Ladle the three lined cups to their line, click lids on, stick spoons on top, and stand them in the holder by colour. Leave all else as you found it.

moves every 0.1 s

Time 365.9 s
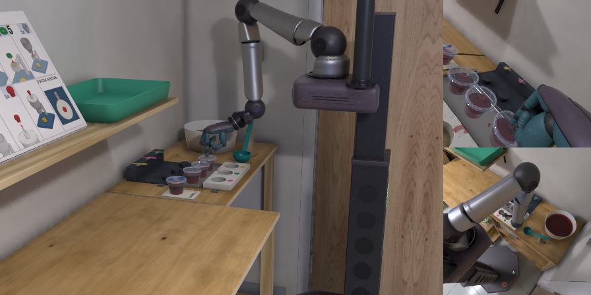C515 R490645761468594488406468494000t522544580i517548625m506544575r490540566l478539560e526520786

R501513500
R502512500
R501508500
R501502500
R501491500
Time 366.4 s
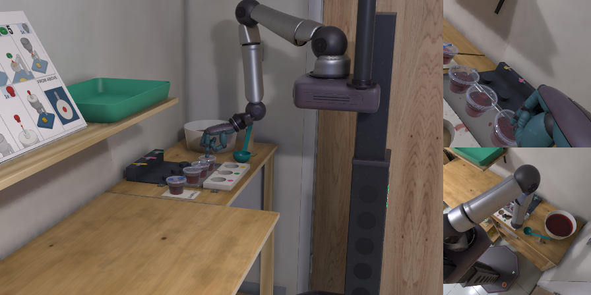C515 R490645761467594488406466494000t522544580i517548625m506544575r490540566l478539560e526521786

R501480500
R501474500
R502474499
R502483499
hold
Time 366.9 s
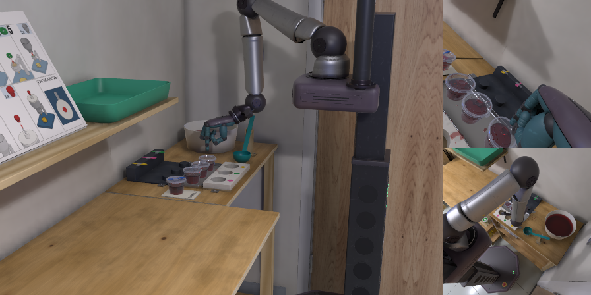C515 R490638761468594488406468494000t522544580i517548625m506544575r490540566l478539560e528512785

hold
hold
hold
Rt499500502i499503501
Rt499498518i498517504
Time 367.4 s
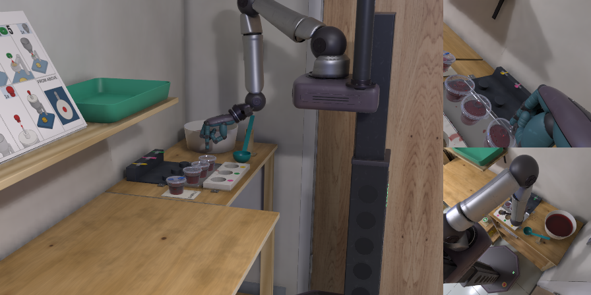C515 R490637761468594488406468494000t521544580i517548625m506544575r490540566l478539560e529511784

Rt496481539i497537504
Rt495458541i498548499l501500500
Rt495447525i500541495
Rt498462507
Rt499481498
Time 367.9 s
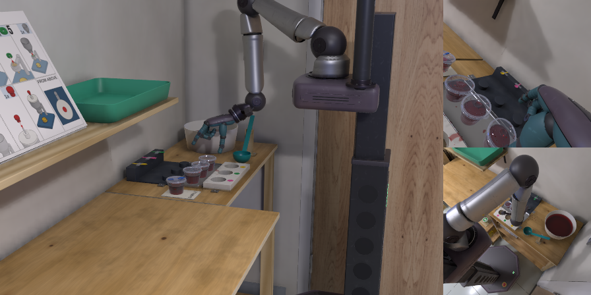C515 R490637761468594488406468494057t516500625i515600625m506544575r490540566l478539560e529511784

Rt500493498
Ri500501500
Rt500506501i500493502
R498500499501498500500t500515500i500481496
R495500498501496500500t500516498i500483497
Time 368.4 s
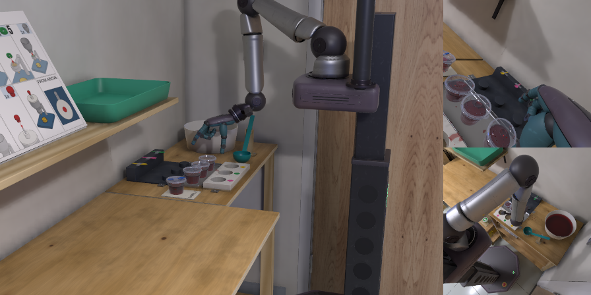C515 R490637761469594488406468494060t515495624i515597625m506544575r490540566l478539560e529511784

R489500495502493499500t500513493i500486489
R484501493503489499500t500512486i501488486
R476502488504484498500t500510485i501489488
R471503486504480497500t501511489i502490493
R467503484505477496500t501512495i501491499
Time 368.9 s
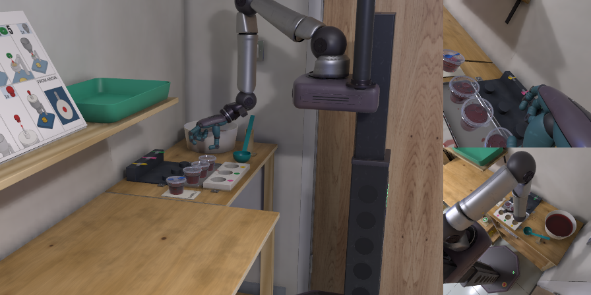C515 R483638758472595487407470477028t516516608i516575608m506544575r490540566l478539560e526510780

R465503484506476496500t501510498i501492500
R464503484506476497500t501510499
R464503484506476497500t500503500i500498499
R464503483506475497500t500503498i501492496m500500498r500500498l501500498
R464503483506475496500t500499500i500497500m500500499r500500499l501500500
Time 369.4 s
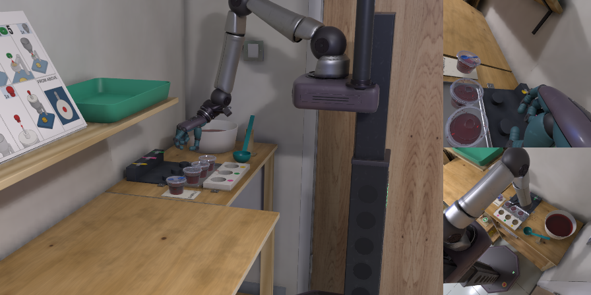C515 R469640752482597487419477446012t517528606i518566607m506544574r490540566l478539559e520511773

R464503483506475496500t500501500i500499501
R464503483506476496500t501505499i501496499l500501500
R465504482506476496500t501502500i500501500m500500501r500500501l500500501
R465504482506476496500
R465504483505476497500t500498501
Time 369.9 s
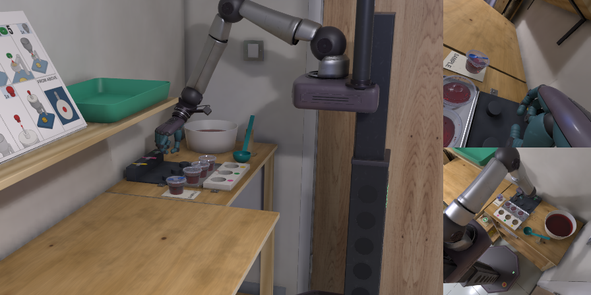C515 R454642745491599490441487420008t518531606i518563607m506544574r490540566l479539560e511517759

R465504485505477497500
R466505488504480497500
R467506492504483498500
R470506496503488498500
R475506499502492499500
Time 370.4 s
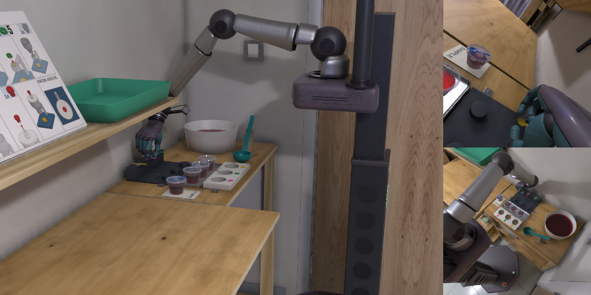C515 R441644740497600494464493407010t518529606i518565607m506544574r490540566l479539560e505530749

R481505502
R487504502
hold
hold
hold
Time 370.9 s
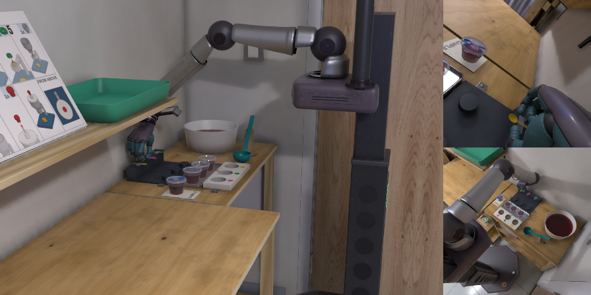C515 R435646741498600495467495406010t518529606i518565607m506544574r490540566l479539560e504538748

R501499501
hold
hold
hold
hold
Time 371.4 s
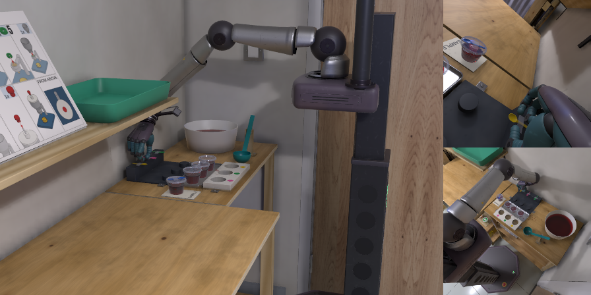C515 R435646741498600495467495406010t518529606i518565607m506544574r490540566l479539560e504538748

R501499501
hold
hold
hold
R501500497500501500500
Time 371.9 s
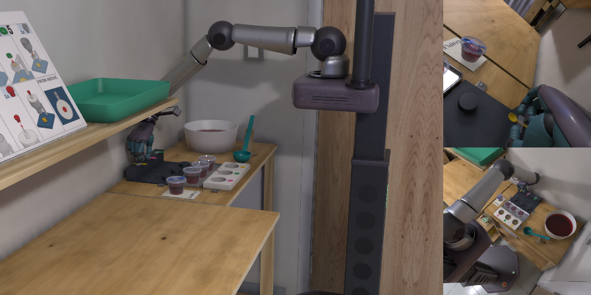C515 R435646741498600495467495406010t518529606i518565607m506544574r490540566l479539560e504538748

R500501493
R499505492
R499508493500501500500
R500510497
R501508499
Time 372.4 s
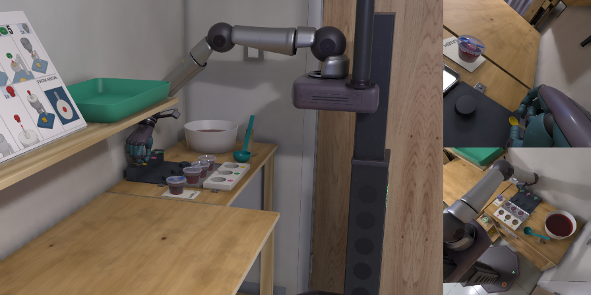C515 R434648739498600495466495406010t518529606i518565607m506544574r490540566l479539560e503539746

hold
hold
hold
Rt500505500i500496500
hold
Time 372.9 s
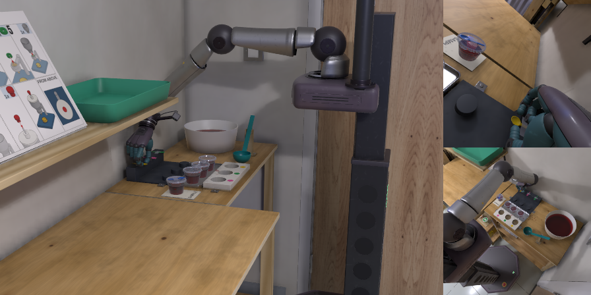C515 R434649739498600495466495406009t518530606i518564607m506544574r490540566l479539560e503541746

Ri501496500
Rt500499500i501496500
Rt500497500i501496501
Ri500496501
Rt500500499i499500500
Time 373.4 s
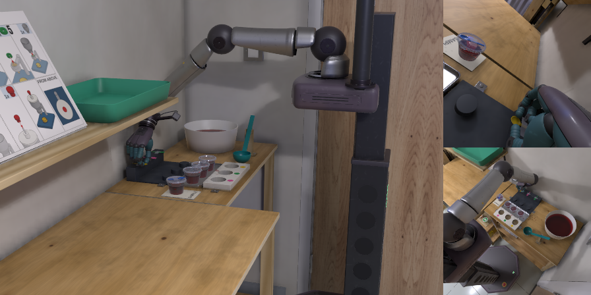C515 R434649739498600495466495406005t518531606i519558608m506544574r490540566l479539560e503541746

Rt500504499i500498498m500500498r500501498l500500498
Rm500500497r500500497l501500497
Rm500500497r500500497
Rm500500497r500500497l501500497
R501499500m500500497r500500497
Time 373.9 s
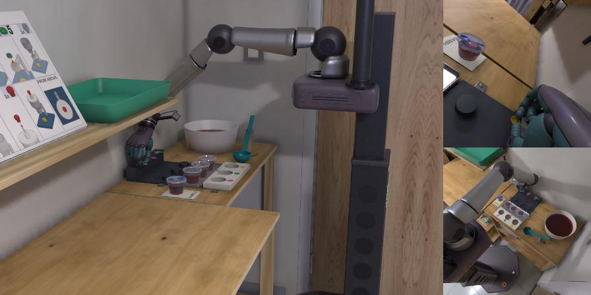C515 R434649739498600495466495406002t518533606i519558607m506544571r490540563l479539557e503540746

R501498500m500500497
R501495500t500502499i500497499m500500497r500501498l500501498
R502492500r500501498
R508488502
R517487505
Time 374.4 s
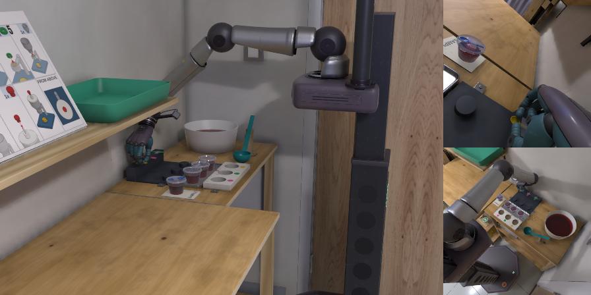C515 R435647739498600495466495406002t518534606i518558607m506544567r490541560l479540554e503538746

R531490511e506469510
R543492516e509465518
R553496520e511465521
R558497520
R561498521
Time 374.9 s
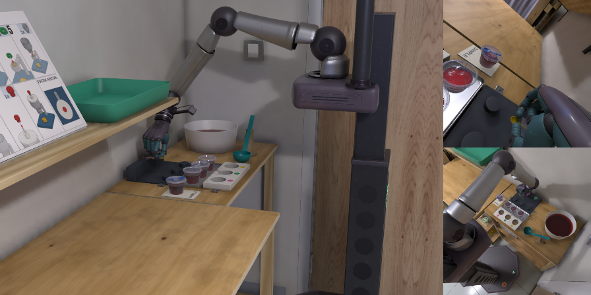C515 R450645744498600495466495406002t518534606i518558607m506544567r490541560l479540554e506525752

R561498521500500500500
R561498521
R561498521
R561498522
R560499522
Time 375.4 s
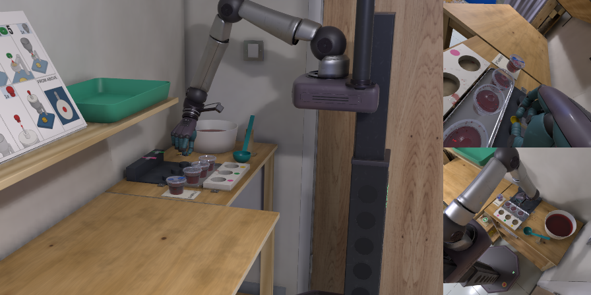C515 R472644752497600495465495406002t518534606i518558607m506544567r490541560l479540554e512515761

R556500520e516488524
R548501516e514493522
R535502511
R521503507
R511503504
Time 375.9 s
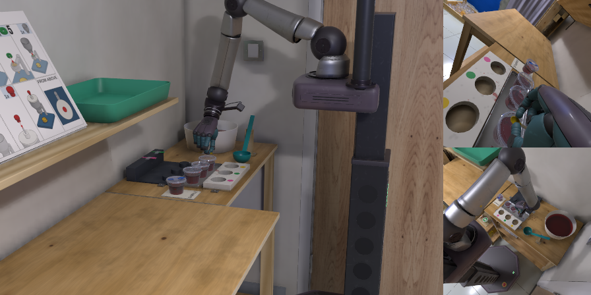C515 R491645759497600495465495406002t518534606i518558607m506544567r490541560l479540554e517511769

hold
hold
hold
hold
R501501500
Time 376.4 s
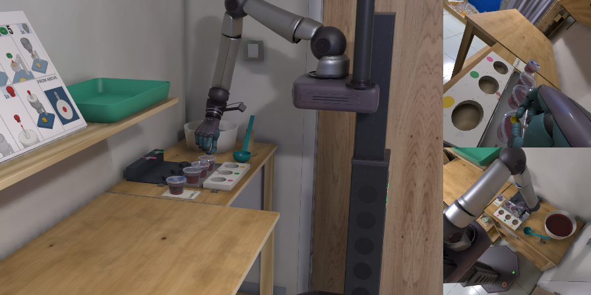C515 R492645760498600495466495406002t518534606i518558607m506544567r490541560l479540554e518512769

R501504500500500499500
R501506500
R501508499
R501507499
R501505500
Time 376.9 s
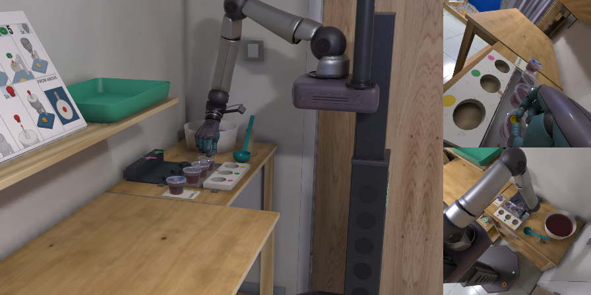C515 R493648759499600495466495406002t518534606i518558607m506544567r490541560l479540554e517514769

hold
R501501500499500500500
R501500500
hold
R501499500500500500500
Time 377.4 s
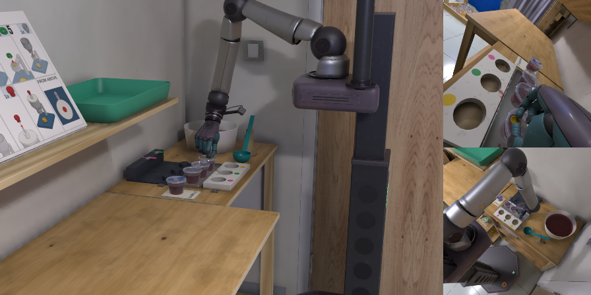C515 R493649759499600494466494406002t518534606i518558607m506544567r490541560l479540554e517515770

hold
Ri500499500
Rt500499500i500499500
Rt500497500i500502500
Rt500496502i500504500
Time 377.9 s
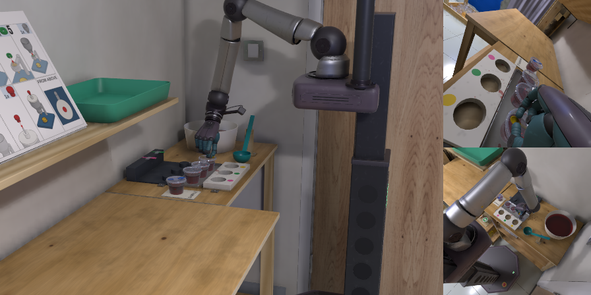C515 R493649759499600495466495406003t518533606i518558608m506544567r490541560l479540554e517515770

Rt500498500i499505500m500500502r500500502l500500501
Rt500499500m500500504r500500504l500499503
R500499500501500500500m500500505r500500504l500499504
R497498501502500499500i500501500m500500502r500500504l500499504
R494498502503500499500m500500502l500500502
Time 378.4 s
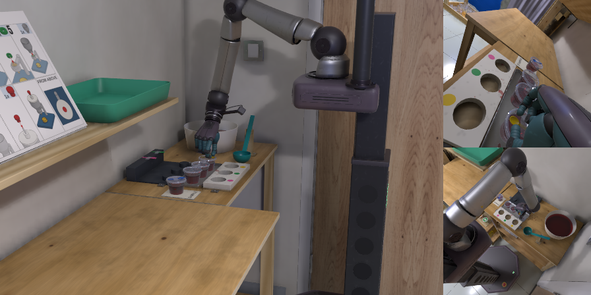C515 R492648760499600495466495406008t518531606i518563608m506543571r490541564l478539558e516515769

R490499503503500499500m500500502l501500502
R490501503503500499500r500500501
R493503503m500500502
R496504502
hold
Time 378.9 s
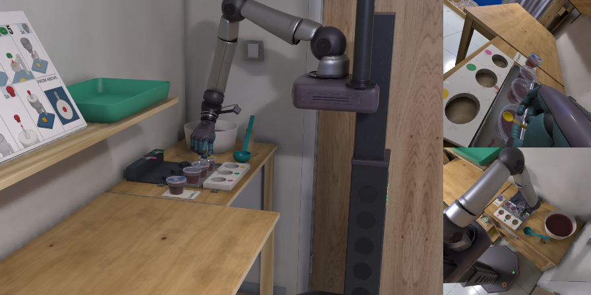C515 R489649761501600499466499406008t518531606i518563607m506543574r490541566l479539560e515515767

R500499500
R501494500
R501490500t500500501
R501487500
R501488500
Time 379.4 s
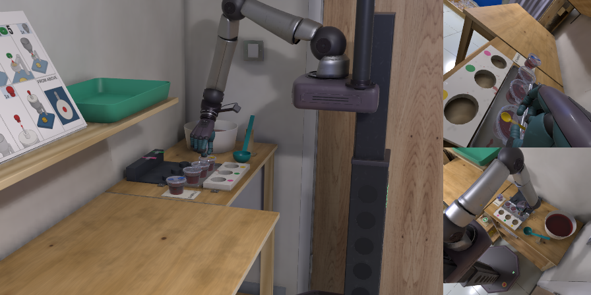C515 R489647761501600499466499406008t518531607i518563608m506543574r490541566l479539560e515513766

hold
hold
hold
hold
R497499502t500499500i500501500
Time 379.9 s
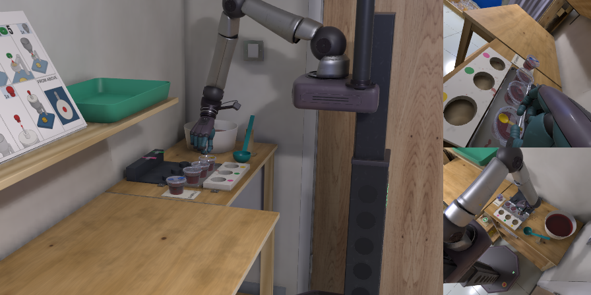C515 R489645761501600499466499406008t518531607i518563608m506543574r490541566l479539560e516512765

R491499505
R480498510
R470497514499500501500
R458497520498499501500
R449496525e493526504
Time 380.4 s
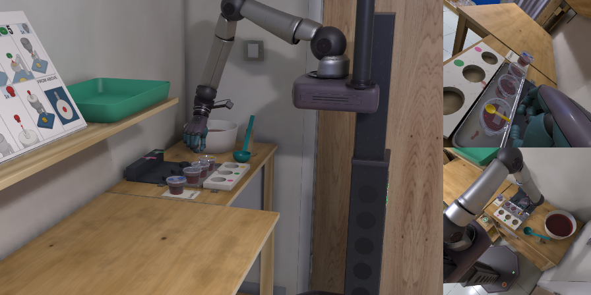C515 R480644765500600498466498406009t518530607i518564608m506543574r490541566l479539560e514515765

R443497527498499501500
R441497528
R443499526499500502500
R448500523499500502500
R457502518
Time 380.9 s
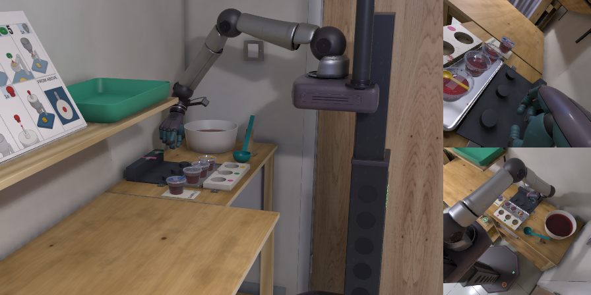C515 R457644775499600496467496406009t518530607i518564608m506543574r490541566l479539560e511530767

R466504514
R477504509
R486504505
R493502502
hold
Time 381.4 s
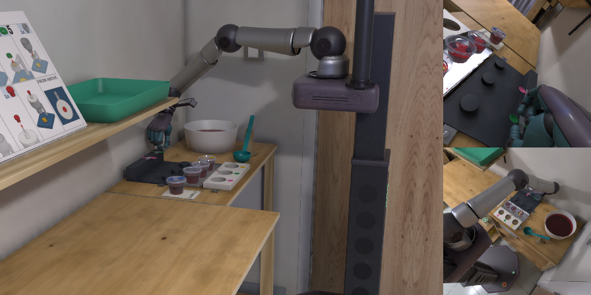C515 R447646779498600495467495406009t518530607i518564608m506543574r490541566l479539560e510542768

hold
hold
R501499500
hold
R500499498
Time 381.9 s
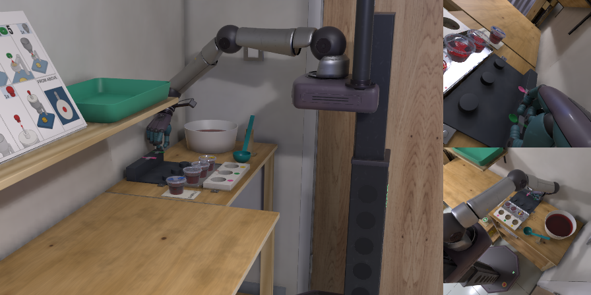C515 R447646779498600495467495406009t518530607i518564608m506543574r490541566l479539560e510542768

R499500495
R498503493
R498508493
R499510495
R500509497
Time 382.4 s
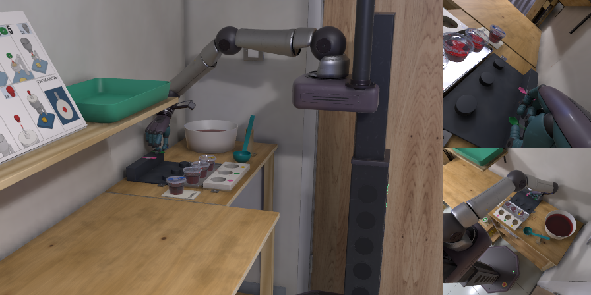C515 R446648777498600495467495406009t518530607i518564608m506543574r490541566l479539560e510544767

hold
hold
R501500500
hold
hold
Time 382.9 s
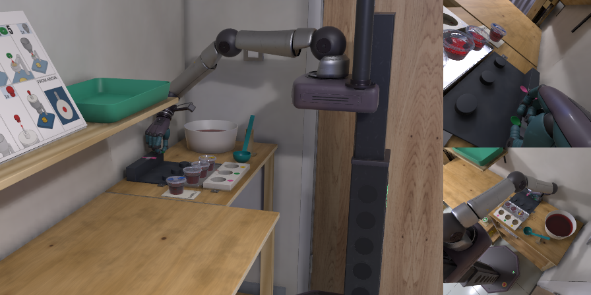C515 R446649777498600495467495406009t518530607i518564608m506543574r490541566l479539560e510545767

Rt500505500i500495500
hold
hold
Rt500498499i501495500
Ri501495500
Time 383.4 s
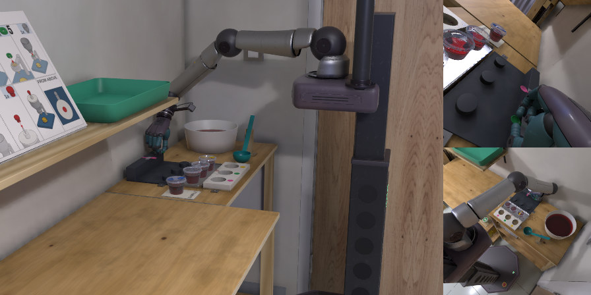C515 R446649777498600495467495406003t517533607i518559608m506543574r490541566l479539560e510545767

Ri500499500
Rt500502499i500499498m500500499r500500499l500500499
Rm500500497r500500497l500500498
Rt500503500i500498499l500500497
Rt500502500m500500497r500500497
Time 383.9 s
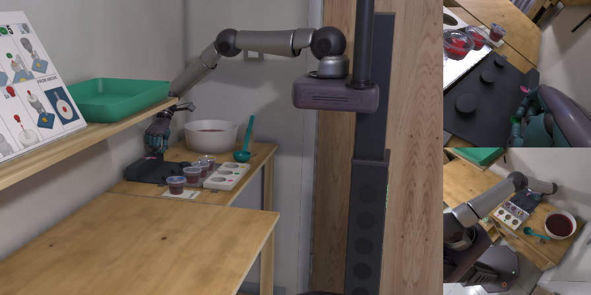C515 R446649777498600495467495406002t517533606i519557607m507543572r490541564l479539558e510545767

Ri500498500m500500497r500500497l500500497
R501499500500501500500t500502499i500497499m500500497
R502496499m500500497r500501498l500501498
R502492499r500501498
R507489495t501502499m500501498l500501499
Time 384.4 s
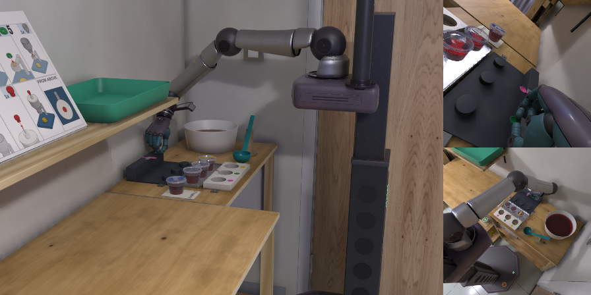C515 R446648777498600495466495406001t517534606i518557608m507544567r490541560l479540555e510544767

R513488489
R524489479e499462493
R535492469e501455492
R543495462
R547497458499500500500
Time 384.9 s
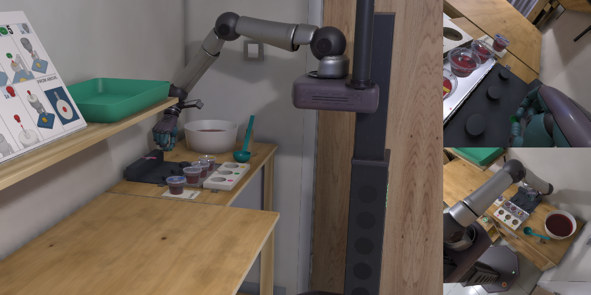C515 R453645770498600495466495406002t518534606i518557607m507544566r490541559l478540554e510529764

R548498457
R549498457
R549498457
R549498458
R547499460e508477498
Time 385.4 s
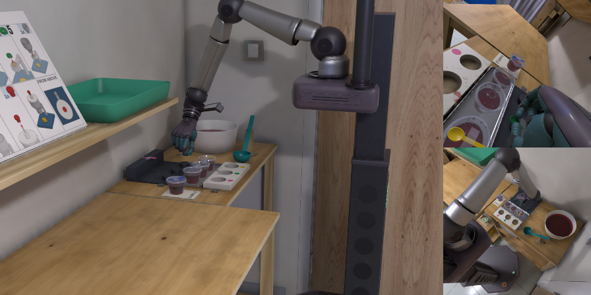C515 R474645752498600495465494406002t518534606i518557607m507544566r490541559l478540554e512515760

R543500464e507483501
R534501471e505489502
R523503481e502496502
R513503489
hold
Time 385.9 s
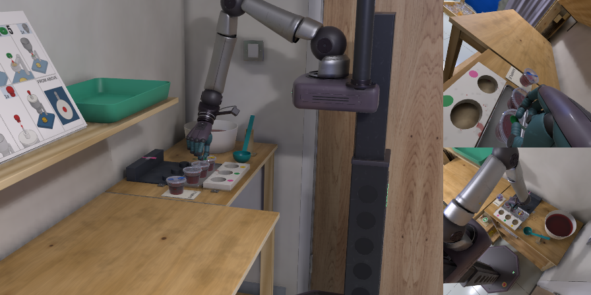C515 R486645741498600495466494406002t518534606i518557607m507544566r490541559l478540554e514511761

hold
hold
hold
R501501500501500501500
R501503500501500502500
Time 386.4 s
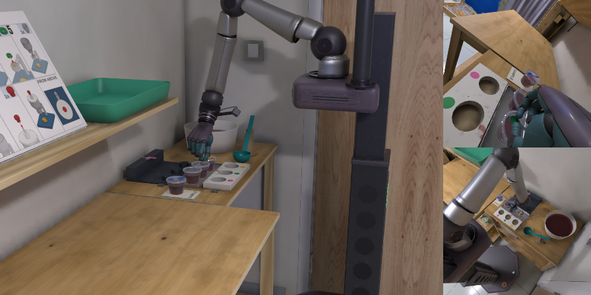C515 R487646740498600495466494406002t518534606i518557607m507544566r490541559l478540554e514511761

R501506500501500503500
R501507501501500503500
R501506501
R501505501
hold
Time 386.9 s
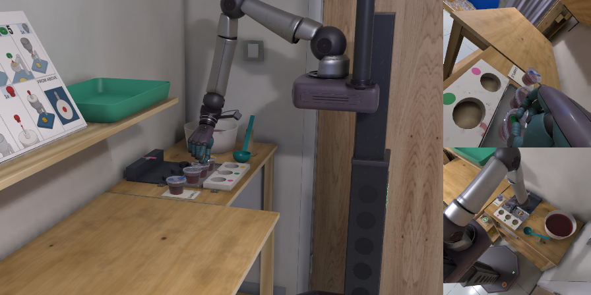C515 R487648740495600496466494406002t518534606i518557607m507544566r490541559l478540554e514513763

R501501500
hold
hold
Rt499501499i500498499
Rt499500500i500499500
